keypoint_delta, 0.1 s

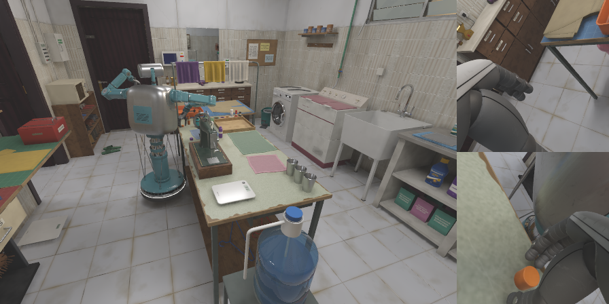R -456 759 2049, 0 100 0, -68 0 -74, 45, tips 15 17 124, 21 76 125, 4 77 125. L -984 481 2374, 0 100 0, -27 0 -96, 96, tips 15 12 123, 21 -106 124, 4 -106 125. Base. Camera 1576, 0 46 89, 100 -1 0

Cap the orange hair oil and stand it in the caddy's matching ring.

R500500500493500493507500507t500506500i500495500m500495500 L500500500 B500500500
